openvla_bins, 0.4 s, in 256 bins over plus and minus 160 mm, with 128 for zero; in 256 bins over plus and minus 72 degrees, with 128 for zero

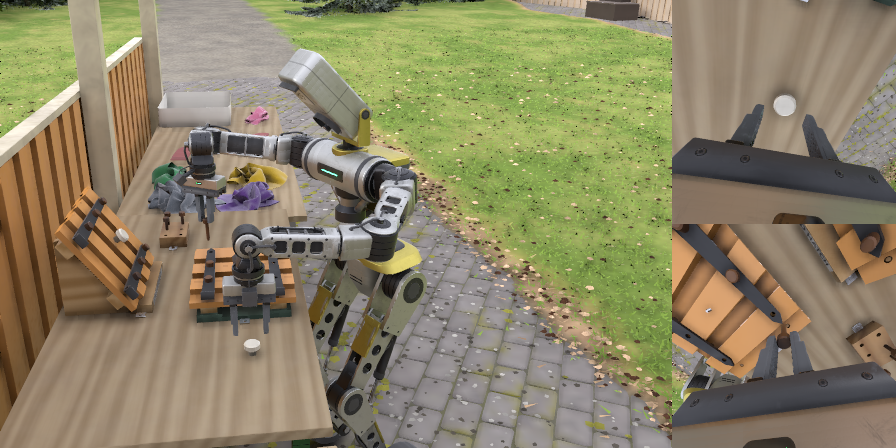R -358 -18 1803, -1 93 37, -93 -15 34, 18. L -188 230 1445, -1 93 37, 99 -5 14, 55. Base. Camera 818, 1 -93 -37

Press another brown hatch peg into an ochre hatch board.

136 143 118 128 128 128 1 128 128 128 128 128 128 128 128 128 128
